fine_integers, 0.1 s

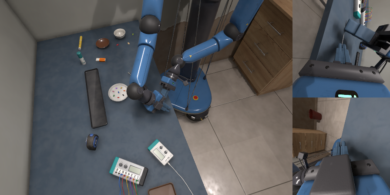R 555 26 844, -26 62 -74, 79 -31 -54, 5. L 514 -24 825, 87 -6 -50, 43 -40 81, 0. Camera 948 129 1659, -43 -25 -87, -42 91 -5
55513,2576,84363,-20829,-12061,-1152,521,51410,-2397,82539,19474,12234,10758,36

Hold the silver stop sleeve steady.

55508,2583,84363,-20829,-12062,-1151,11,52286,-750,82749,19497,12157,11088,296
